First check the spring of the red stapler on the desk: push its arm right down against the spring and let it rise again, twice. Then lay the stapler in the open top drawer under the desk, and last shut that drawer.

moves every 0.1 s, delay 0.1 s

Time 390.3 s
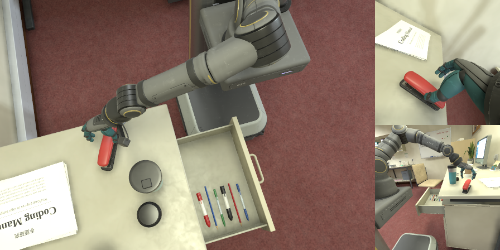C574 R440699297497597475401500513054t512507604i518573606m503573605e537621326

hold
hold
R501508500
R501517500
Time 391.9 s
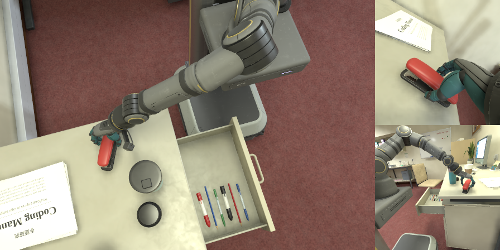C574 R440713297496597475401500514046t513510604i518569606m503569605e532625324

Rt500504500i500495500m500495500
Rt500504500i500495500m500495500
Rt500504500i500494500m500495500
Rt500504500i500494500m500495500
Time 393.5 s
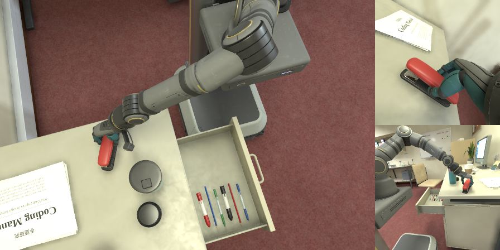C574 R440713297496597475401500514020t513521604i517555605m503553605e532625324

R500477500
R500472500e514495500
R501472500e513496500
R501476500e511496501
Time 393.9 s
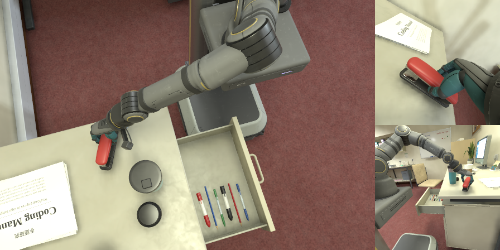C574 R440709297496597475401500514020t513522604i517555605m503553605e534624325

R500484500
R500490500
hold
hold
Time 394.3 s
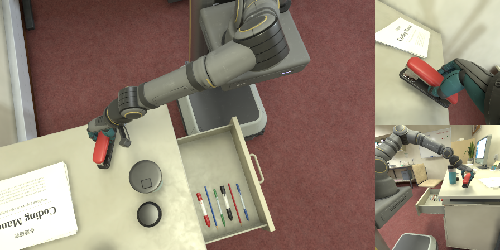C574 R440702297496597475401500514019t513522604i517555605m503553605e537623325

hold
hold
R509499503
R520499507
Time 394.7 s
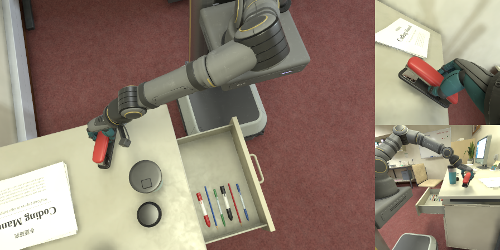C574 R440701297496597475401500514018t513523604i517555605m503552604e537623325

R537498513
R550498517
R561498519
R567498519
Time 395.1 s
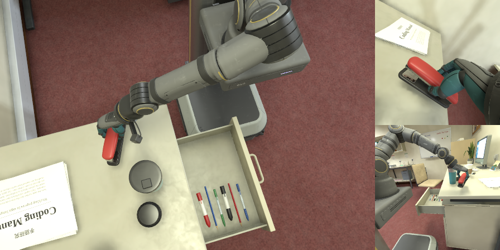C574 R447701299496597474401500514018t513523604i517555605m503552604e543618328

R571499515
R572499511
R573499505
R573498499
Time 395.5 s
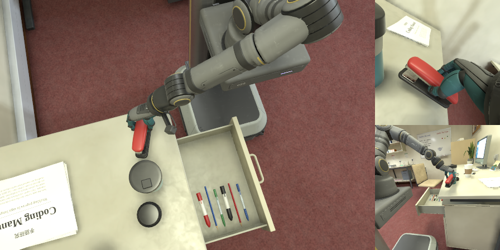C574 R470701305496597474401499514018t513523604i517555605m503552604e561613335

R572498493t501511498
R572498487
R571499484
R570501482
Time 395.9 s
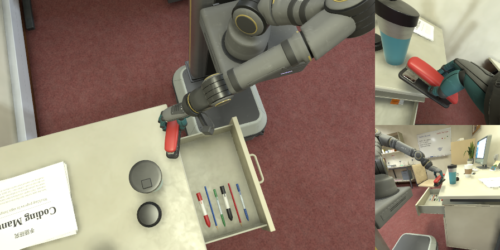C574 R493701303496597474401500514018t513523604i517555605m503552604e585621343

R567510482
R562523483
R548540486e525538514
R533555490e515532500
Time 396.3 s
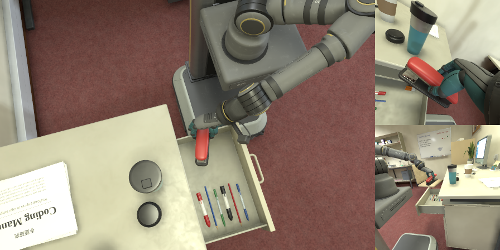C574 R514703298496597474401500514018t513523604i517555605m503552604e601634354

R517565495
R508570498
R502571500
R501572501
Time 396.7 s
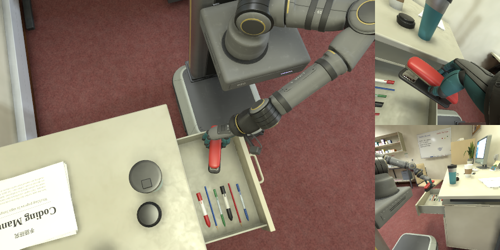C574 R522722295496597475401499514018t513523604i517555605m503552604e605644351

R500572501
R500572501
R500571501e491544476
R500569501
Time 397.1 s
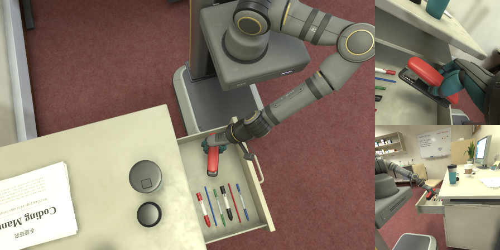C574 R522745295496597475401500514018t513523604i517555605m503553604e602653341

R499560502
R499549502
R500536501
R500527501
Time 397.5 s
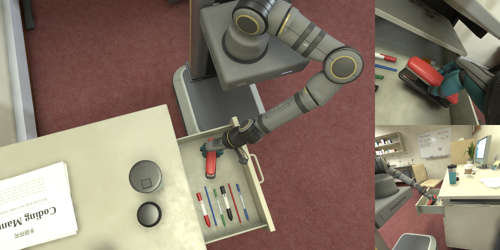C574 R522765295496597475401500514018t513523604i517555605m503552604e599667337

R500520500
R500517500
R500511500
hold
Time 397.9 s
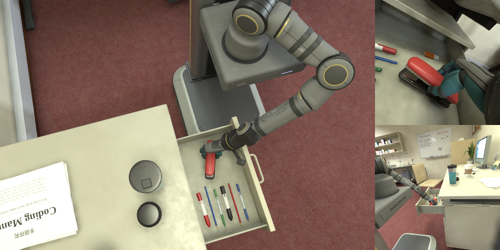C574 R522772295496597474401500514018t513523604i517555605m503552604e598674336

hold
hold
hold
hold
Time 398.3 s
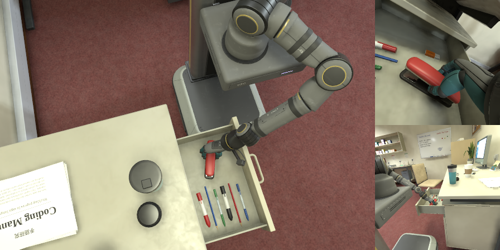C574 R522774295496597474401500514016t513523604i517553605m503552604e598675336

hold
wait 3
Rt500511497
hold
hold
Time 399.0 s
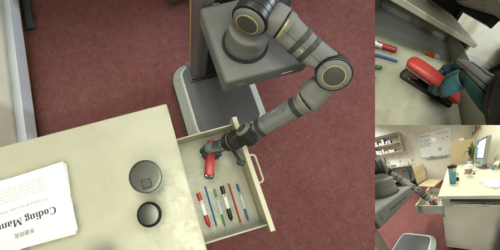C574 R522774295496597475401500514016t513524604i517553605m503552604e598675336

hold
hold
hold
hold
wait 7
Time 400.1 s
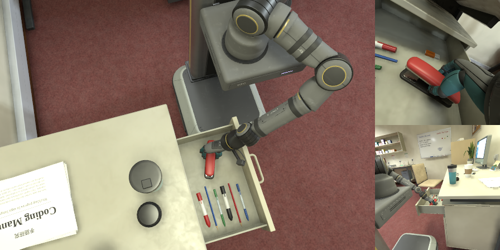C574 R522774295496597475401500514016t513524604i517553605m503552604e598675336

hold
hold
hold
Rt499511497i500494499
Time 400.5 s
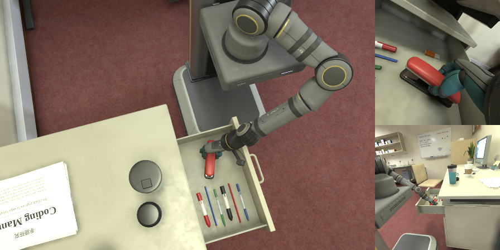C574 R522774295496597475401500514016t513524604i517553605m503552604e598675336

hold
hold
hold
hold
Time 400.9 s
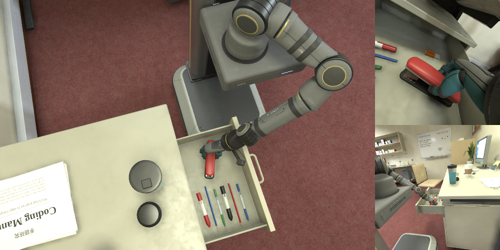C574 R522774295496597475401500514016t512524604i518553605m503553604e598675336

hold
hold
hold
hold
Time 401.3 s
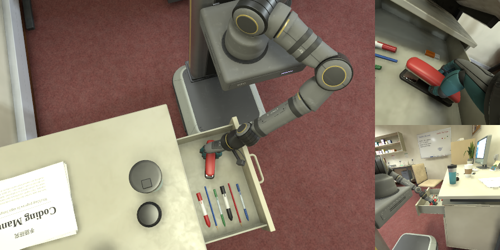C574 R522774295496597475401500514016t512524604i518553605m503553604e598675336

hold
hold
hold
hold
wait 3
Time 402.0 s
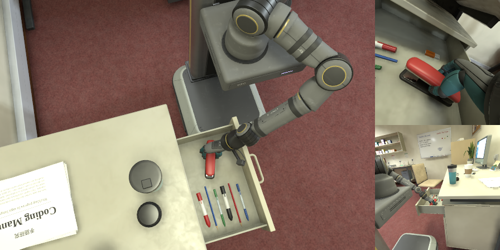C574 R522774295496597475401500514016t512524604i518553605m503553604e598675336

hold
Rt502510497i500493498
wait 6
R499501500t501510498i500495499
Rt500504499i500498499m500499500
Rt500499500i499500500m500501500
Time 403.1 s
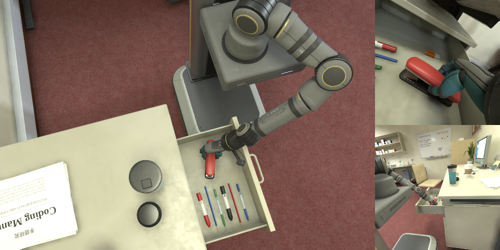C574 R522774295496597475401500514016t513524604i518553605m503553604e598675336

Rt500499500i500501500
Rt500499500i500502500m500502500
Rt500498500i500503500m500503500
Rt500497500i500504500m500504500
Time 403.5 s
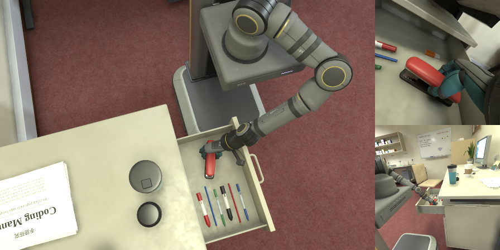C574 R522774295496597475401500514019t513522604i518554605m503554604e598675336

Rt500489500i500511500m500511500
Rt500483500i500515500m500514501
Rt500488500
Rt500496500m500507500
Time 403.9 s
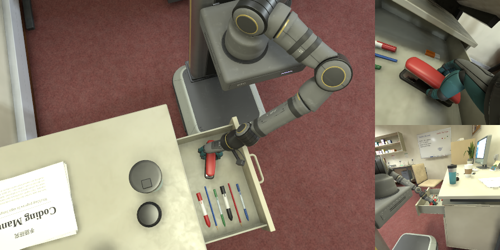C574 R522774295496597475401500514040t513512604i518565605m503564605e598675336

Rm500503500
hold
R500493499
R500483499
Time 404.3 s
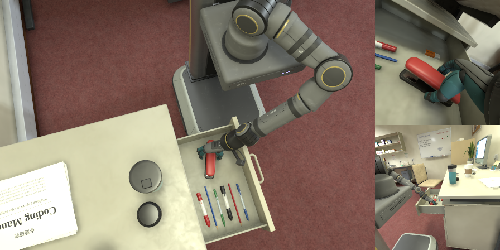C574 R522774295496597475401500514051t513507604i518571605m503571605e598675336

R500466499
R500450499t500503500i500498500m500499500
R505440501501499502500t500506500i500494500m500495500
R512435503502498505500
